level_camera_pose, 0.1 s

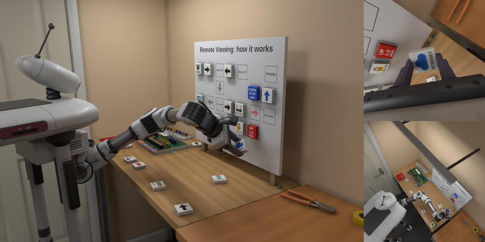R 186 340 1014, 69 62 37, -3 54 -84, 49. Base. Camera 523, -1 23 97, 100 3 0
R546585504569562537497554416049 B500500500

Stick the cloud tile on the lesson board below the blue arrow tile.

R549581505574553541494566425041
